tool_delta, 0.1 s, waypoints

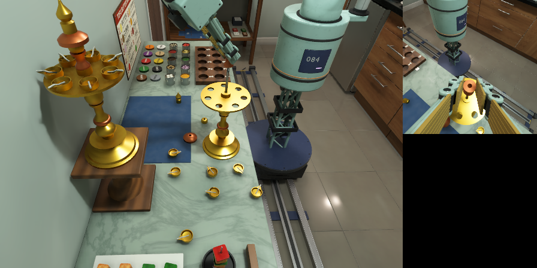R 79 330 670, 52 79 32, 52 0 -85, 29. Camera 726, 1 70 71, 100 -1 0

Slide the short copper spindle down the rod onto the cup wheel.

R492500509500500499472
